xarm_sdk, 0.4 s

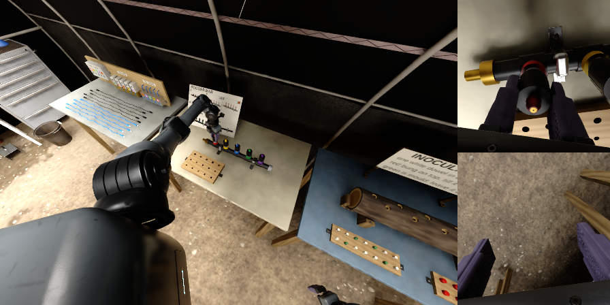R 468 -163 925, 0 0 -100, 0 100 0, 94. L 285 748 935, 0 0 -100, 43 -90 0, 34. Base. Head 73 55. Camera 180 69 1720, 16 55 -82, 96 -29 0
right.set_servo_cartesian([468.3, -163.3, 925.2, -180.0, 0.0, -180.0])
right.set_gripper_position(850)
left.set_servo_cartesian([284.6, 747.9, 935.0, 179.8, 0.2, 25.7])
left.set_gripper_position(310)
base.move(0.0, 0.0, 0.0)
head.move(73.4, 54.9)

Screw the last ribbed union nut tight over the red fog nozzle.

right.set_servo_cartesian([468.6, -163.1, 925.3, -180.0, 0.0, -180.0])
left.set_servo_cartesian([284.3, 748.9, 935.0, 180.2, -0.1, 20.2])
left.set_gripper_position(445)
base.move(-0.1, 0.1, 0.0)
